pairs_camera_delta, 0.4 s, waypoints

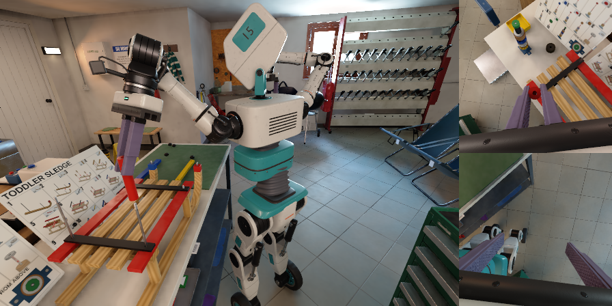R 235 -322 1299, 4 92 40, 81 -27 53, 128. L -237 34 471, -22 97 7, -77 -22 60, 20. Base. Camera 602, -4 -92 -40

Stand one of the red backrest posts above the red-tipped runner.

R: position x=+0 y=+0 z=+0 | L: position x=+3 y=+5 z=+0 rotation rx=-0.1 ry=-0.1 rz=-0.1 grip=-20 | base forward=+0 left=+0 turn_left=+0.0
